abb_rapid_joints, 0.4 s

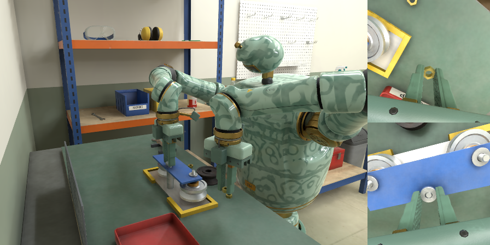R joints 125 9 -102 85 -97 101 -138, 499 10 119, -1 2 -100, 2 100 2, 23. L joints 144 47 -123 120 141 -92 108, 438 216 112, 0 0 -100, -32 95 0, 16. Torso joints 235. Base. Camera 822 716 446, -45 -85 -26, -88 47 0
T_ROB_R: MoveAbsJ [124.7,8.6,-101.9,84.7,-97.3,100.6,-137.5], vmax, fine, tool0;
T_ROB_R: g_MoveTo 23.3;
T_ROB_L: MoveAbsJ [144.3,46.7,-123.3,119.7,141.1,-91.8,108.0], vmax, fine, tool0;
T_ROB_L: g_MoveTo 16.3;
Set_torso [234.8];
Set_base [0.0,0.0,0.0];

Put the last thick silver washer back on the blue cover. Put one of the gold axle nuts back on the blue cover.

T_ROB_R: MoveAbsJ [123.8,8.8,-102.1,85.5,-97.8,99.5,-136.4], vmax, fine, tool0;
T_ROB_R: g_MoveTo 0.0;
T_ROB_L: g_MoveTo 0.4;
